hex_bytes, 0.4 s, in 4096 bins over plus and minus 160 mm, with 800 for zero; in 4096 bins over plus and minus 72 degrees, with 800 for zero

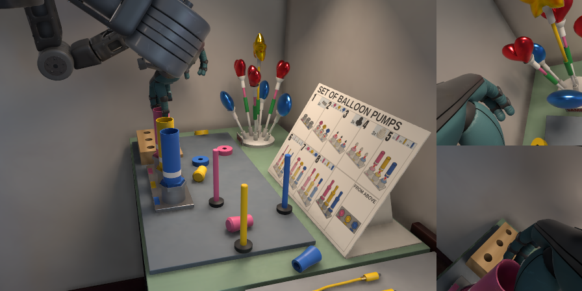R -163 324 1023, 0 100 0, -41 0 91, 55, tips 15 12 124, 24 82 126, 6 81 125, -10 40 66. L -84 270 1288, 0 100 -1, -63 0 -78, 56, tips 15 -11 125, 23 -82 126, 6 -83 125, -10 -40 66. Base. Camera 1285, 0 38 92, 100 1 0

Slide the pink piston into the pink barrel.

7FC7F37FA8148003856E180080080080080080080080080080080080080080080080080080068A800800800800800800800800800800800800800800800
